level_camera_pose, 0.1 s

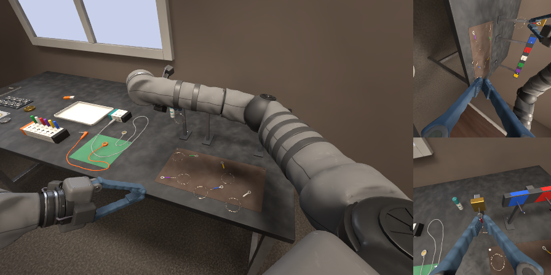R -118 393 669, 24 66 72, 95 0 -31, 3. L -174 418 281, 65 53 55, 33 -84 43, 0. Camera 1437, 0 64 77, 100 0 0
R471598417524566572595500469003 L457605320565553555533416543000

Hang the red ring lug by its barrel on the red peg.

R470597415520578559595500469000
